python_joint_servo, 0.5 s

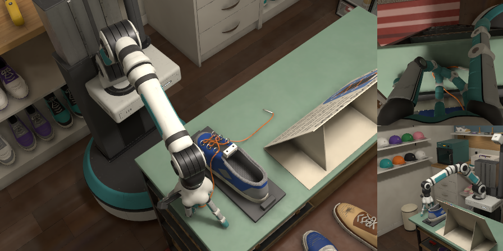R joints 14 32 74 0 74 -132, 663 -143 11, 0 1 -100, -47 88 1, 0, tips 0 -6 135, 97 -32 142, 6 3 135, -5 4 137, -100 -33 140. Torso joints 454. Base. Camera 1087 -420 1114, -48 33 -81, 66 75 -8
arm.servo_j([0.237, 0.558, 1.297, 0.008, 1.288, -2.300])
arm.gripper.move(0.000)
arm.move_thumb(0.000, -0.006, 0.135)
arm.move_index(0.097, -0.032, 0.142)
arm.move_middle(0.006, 0.003, 0.135)
arm.move_ring(-0.005, 0.004, 0.137)
arm.move_little(-0.100, -0.033, 0.140)
torso.move(0.454)
base.move(0.000, 0.000, 0.000)

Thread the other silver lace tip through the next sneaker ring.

arm.servo_j([0.222, 0.650, 1.153, 0.010, 1.333, -2.009])
arm.move_thumb(0.000, 0.000, 0.128)
arm.move_index(0.103, -0.033, 0.137)
arm.move_middle(0.000, 0.000, 0.129)
arm.move_ring(0.000, 0.000, 0.130)
arm.move_little(-0.104, -0.033, 0.137)
